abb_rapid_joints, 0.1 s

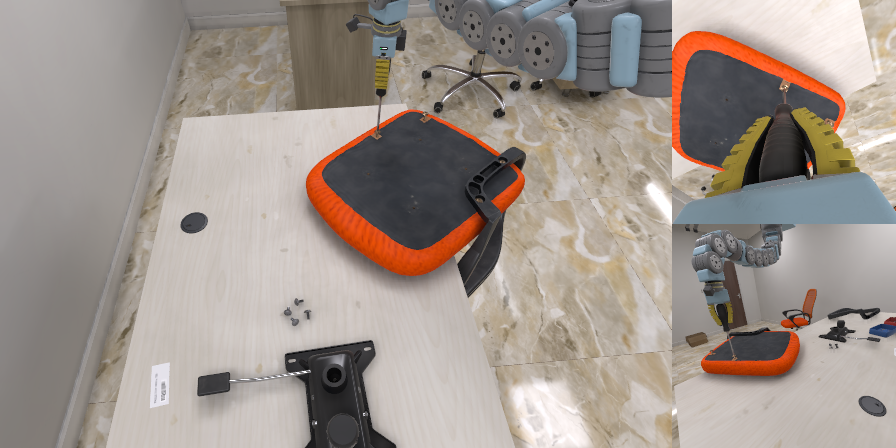R joints -21 22 9 8 8 -33 130, 789 93 251, 0 0 -100, 82 -57 0, 18. Torso joints 422. Base. Camera -20 592 854, 57 -25 -78, -43 -90 -2
MoveAbsJ [-21.2,22.1,9.5,8.2,7.8,-33.3,129.7], vmax, fine, tool0;
g_MoveTo 17.6;
Set_torso [421.9];
Set_base [0.0,0.0,0.0];

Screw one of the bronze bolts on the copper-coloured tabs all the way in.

MoveAbsJ [-19.3,22.0,8.2,8.6,6.9,-33.6,118.2], vmax, fine, tool0;
g_MoveTo 4.3;
Set_base [0.0,-0.1,0.0];
